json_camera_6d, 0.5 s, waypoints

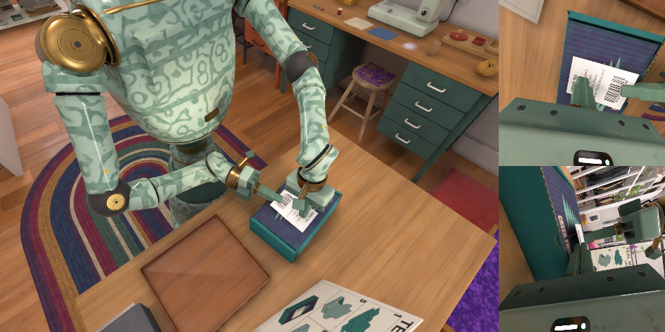R 81 94 754, 88 44 -17, 10 -53 -84, 0. L 148 127 720, 1 72 70, -75 -45 48, 0. Base. Camera 746, 0 -61 -79
{"right": {"position": [0.081, 0.094, 0.754], "rotation": [0.456, -0.727, 0.513, 0.104, -0.529, -0.842], "gripper": 0.000}, "left": {"position": [0.148, 0.127, 0.720], "rotation": [-0.663, 0.528, -0.531, -0.749, -0.455, 0.483], "gripper": 0.000}, "base": [0.000, 0.000, 0.000]}

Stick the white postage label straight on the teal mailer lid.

{"right": {"position": [0.082, 0.093, 0.753], "rotation": [0.456, -0.728, 0.513, 0.104, -0.529, -0.843], "gripper": 0.000}, "left": {"position": [0.148, 0.135, 0.731], "rotation": [-0.663, 0.526, -0.532, -0.748, -0.452, 0.486], "gripper": 0.001}, "base": [0.000, 0.000, 0.000]}
